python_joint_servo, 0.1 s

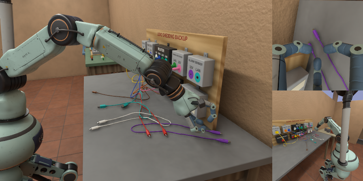R joints 30 46 65 29 21 147, 682 -375 69, 62 -24 -75, -72 22 -66, 27, tips 0 -21 133, 19 11 133, -19 10 132. Torso joints 171. Base. Camera 319 -869 424, 22 91 -35, 97 -25 -4
arm.servo_j([0.524, 0.799, 1.131, 0.505, 0.360, 2.569])
arm.gripper.move(0.027)
arm.move_thumb(0.000, -0.021, 0.133)
arm.move_index(0.019, 0.011, 0.133)
arm.move_middle(-0.019, 0.010, 0.132)
torso.move(0.171)
base.move(0.000, 0.000, 0.000)

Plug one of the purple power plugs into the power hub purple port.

arm.servo_j([0.512, 0.886, 1.017, 0.475, 0.363, 2.648])
arm.gripper.move(0.028)
arm.move_thumb(0.000, -0.022, 0.133)
arm.move_middle(-0.019, 0.011, 0.133)
